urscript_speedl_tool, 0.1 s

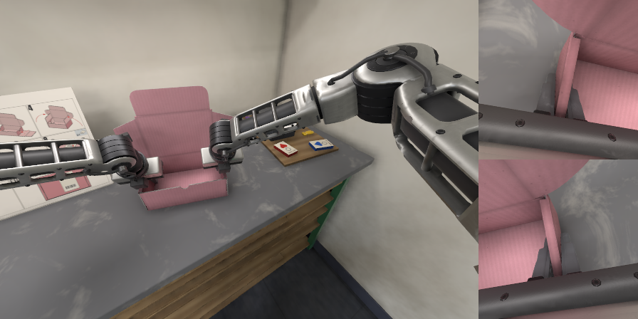R -61 383 439, -13 85 51, 97 0 24, 9. L -275 395 389, -12 86 49, 97 0 24, 10. Base. Head -11 39. Camera 1218, 0 63 78, 100 0 0

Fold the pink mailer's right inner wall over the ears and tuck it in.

speedl(in_tool([-0.020, 0.003, 0.025, 0.02, -0.04, 0.01]), a=5) # right
rq_move(235) # right
speedl(in_tool([0.000, 0.000, 0.000, 0.00, 0.00, 0.00]), a=5) # left
rq_move(234) # left
set_base([0.000, 0.000, 0.00])
set_head([0.00, 0.00])
